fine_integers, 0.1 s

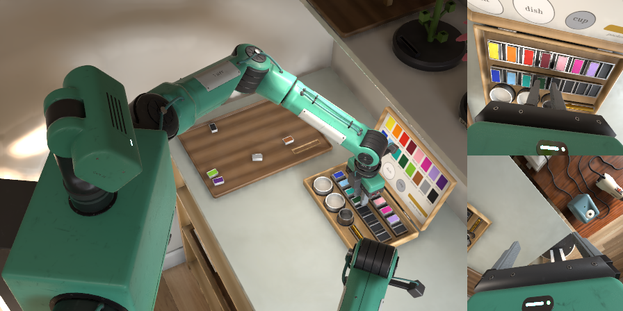R 545 53 235, -1 0 -100, 0 -100 0, 110. L 567 492 49, -1 0 -100, 54 -84 0, 22. Camera 400 -592 1509, -11 63 -77, 99 12 -4
54503,5309,23488,31371,-1,-94,11000,56717,49187,4869,-30129,-8845,82,2185

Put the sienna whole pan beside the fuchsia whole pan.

54073,5126,23725,31392,-1,-59,11000,53673,51835,6032,-30215,-8879,-54,2185
